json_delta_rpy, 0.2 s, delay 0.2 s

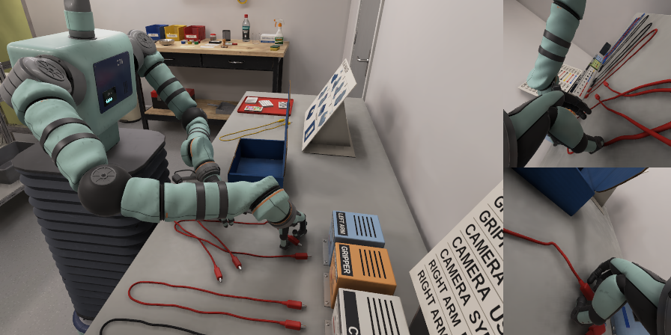R 619 -257 -1, 11 -8 -99, 60 80 0, 16, tips 14 19 91, 14 60 91, 5 36 62. L 441 -229 25, 34 -30 -89, -48 76 -44, 42, tips 11 -13 104, 18 -67 105, 3 -68 106. Base. Camera 584 -822 532, -11 86 -50, 99 13 1

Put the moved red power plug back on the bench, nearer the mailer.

{"right": {"position": {"x": 0.2, "y": -0.2, "z": -0.9}, "grip": 0.12, "thumb": {"thumb_x": 0.2, "thumb_y": 4.5, "thumb_z": -0.1}, "index": {"index_x": 0.3, "index_y": -4.6, "index_z": 0.9}}, "left": {"grip": 0.56, "thumb": {"thumb_x": 0.5, "thumb_y": 1.6, "thumb_z": 0.2}}}
